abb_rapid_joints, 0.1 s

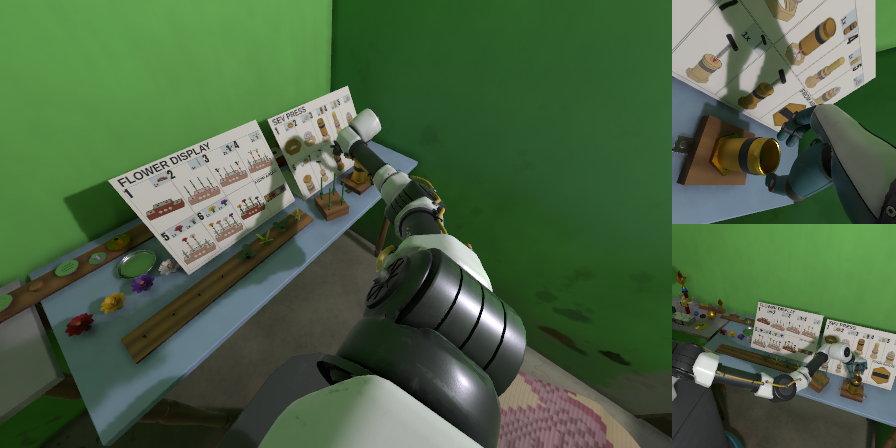R joints 23 59 59 26 -57 0, 403 -789 134, -22 -41 -88, 88 -47 0, 44, tips 15 17 125, 23 77 125, 6 76 125, -10 41 63, -22 39 57. Torso joints 324. Base. Head -56 47. Camera 59 -71 645, 34 -56 -75, -83 -56 4
MoveAbsJ [23.1,59.3,59.5,25.8,-56.7,0.2], vmax, fine, tool0;
g_MoveTo 44.5;
Set_thumb [15.0,16.8,124.7];
Set_index [23.4,76.6,125.3];
Set_middle [5.8,76.0,124.9];
Set_ring [-10.2,40.5,63.2];
Set_little [-21.8,39.4,56.8];
Set_torso [323.7];
Set_base [0.0,0.0,0.0];
Set_head [-56.1,47.0];

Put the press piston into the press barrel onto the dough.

MoveAbsJ [23.4,59.3,59.5,25.7,-57.0,0.0], vmax, fine, tool0;
g_MoveTo 45.0;
Set_thumb [15.1,16.9,124.7];
Set_index [23.4,76.7,125.3];
Set_ring [-10.2,40.5,65.5];
Set_little [-20.9,39.5,58.4];
